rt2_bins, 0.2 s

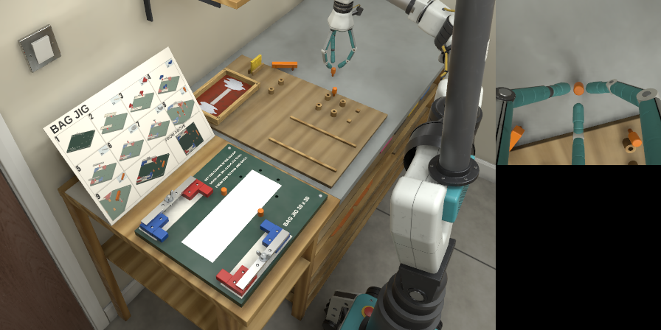R 523 -599 53, 0 0 -100, -62 78 0, 25, tips 0 -19 199, 16 9 200, -16 9 199. Base. Camera 56 705 1004, 36 -57 -73, -85 -53 -1

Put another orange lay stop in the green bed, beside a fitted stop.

0 128 128 120 128 128 128 219 128 128 128 128 128 128 128 128 128 128 128 128
